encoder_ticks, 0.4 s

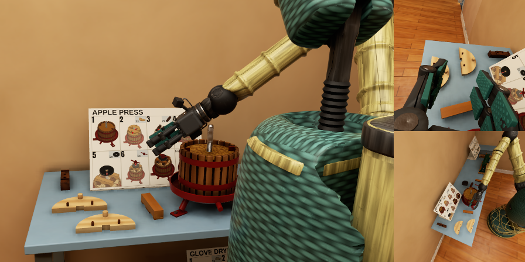R joints 152 28 33 131 2 4 131, 629 26 240, 44 67 -60, 83 -56 -3, 50. Torso joints 483. Camera -387 574 591, 80 -54 -26, -55 -83 5
3777,2368,2425,3542,2065,2095,3540,50,483

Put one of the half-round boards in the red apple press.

3765,2162,2412,3476,2155,2067,3593,50,483
